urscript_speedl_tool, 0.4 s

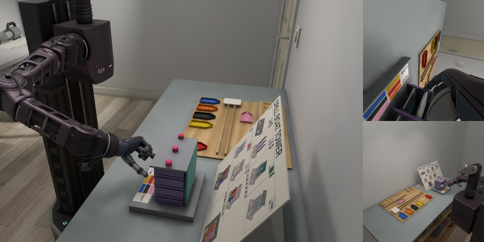R -81 518 712, 78 57 -25, 31 0 95, 42, tips 13 1 104, 13 76 105, 5 36 62, -9 34 53, -18 33 48. Base. Camera 1419, 1 47 88, 100 -1 0

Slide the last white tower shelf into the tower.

speedl(in_tool([-0.024, -0.004, 0.034, 0.02, 0.01, 0.01]), a=5)
rq_move(123)
set_thumb([0.000, 0.000, 0.000])
set_index([0.000, 0.000, 0.000])
set_middle([0.000, 0.000, 0.000])
set_ring([0.000, 0.000, 0.004])
set_little([0.001, 0.000, 0.007])
set_base([0.000, 0.000, 0.000])
